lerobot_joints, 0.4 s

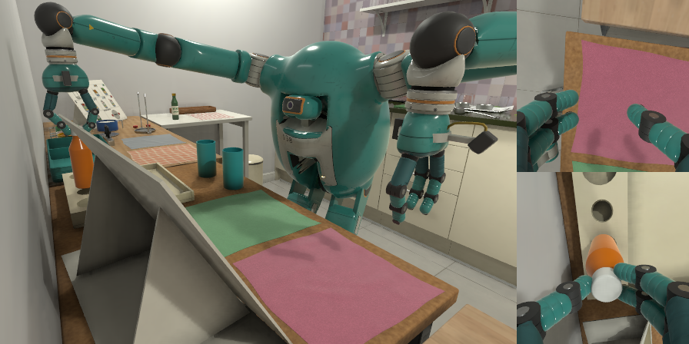R joints 112 51 -76 38 -85 98 29, 663 -316 1000, 0 0 -100, -96 30 0, 18, tips 0 -17 145, 12 18 146, -12 19 146. L joints 90 94 -67 103 -79 86 20, 469 395 939, 0 -1 -100, 98 -20 0, 45, tips 0 31 145, 12 -30 147, -12 -30 147. Torso joints 427. Base. Camera 947 482 1138, -74 -60 -32, -63 78 1
{"right_j1.pos": 112.3, "right_j2.pos": 50.8, "right_j3.pos": -76.1, "right_j4.pos": 37.7, "right_j5.pos": -84.6, "right_j6.pos": 98.0, "right_j7.pos": 29.2, "right_grip.pos": 14, "right_thumb_x.pos": 0.0, "right_thumb_y.pos": -16.7, "right_thumb_z.pos": 145.1, "right_index_x.pos": 11.5, "right_index_y.pos": 17.8, "right_index_z.pos": 146.0, "right_middle_x.pos": -11.5, "right_middle_y.pos": 19.2, "right_middle_z.pos": 146.3, "left_j1.pos": 90.2, "left_j2.pos": 93.5, "left_j3.pos": -67.4, "left_j4.pos": 102.7, "left_j5.pos": -79.4, "left_j6.pos": 86.1, "left_j7.pos": 19.7, "left_grip.pos": 35, "left_thumb_x.pos": 0.0, "left_thumb_y.pos": 31.4, "left_thumb_z.pos": 145.3, "left_index_x.pos": 11.5, "left_index_y.pos": -30.4, "left_index_z.pos": 146.7, "left_middle_x.pos": -11.5, "left_middle_y.pos": -30.4, "left_middle_z.pos": 146.7, "t1.pos": 427.2, "forward.pos": 0.0, "left.pos": 0.0, "turn_left.pos": 0.0}

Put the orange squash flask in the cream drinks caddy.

{"right_j1.pos": 111.5, "right_j2.pos": 50.0, "right_j3.pos": -76.3, "right_j4.pos": 36.8, "right_j5.pos": -84.7, "right_j6.pos": 97.5, "right_j7.pos": 28.8, "right_grip.pos": 3, "right_thumb_x.pos": 0.0, "right_thumb_y.pos": -2.7, "right_thumb_z.pos": 139.1, "right_index_x.pos": 11.5, "right_index_y.pos": 6.4, "right_index_z.pos": 142.1, "right_middle_x.pos": -11.5, "right_middle_y.pos": 6.4, "right_middle_z.pos": 141.5, "left_j1.pos": 90.2, "left_j2.pos": 93.6, "left_j3.pos": -67.4, "left_j4.pos": 102.8, "left_j5.pos": -79.4, "left_j6.pos": 86.0, "left_j7.pos": 19.7, "left_grip.pos": 36, "left_thumb_x.pos": 0.0, "left_thumb_y.pos": 31.8, "left_thumb_z.pos": 145.6, "left_index_x.pos": 11.5, "left_index_y.pos": -30.7, "left_index_z.pos": 146.8, "left_middle_x.pos": -11.5, "left_middle_y.pos": -30.7, "left_middle_z.pos": 146.8, "t1.pos": 427.2, "forward.pos": -0.2, "left.pos": 0.0, "turn_left.pos": 0.0}
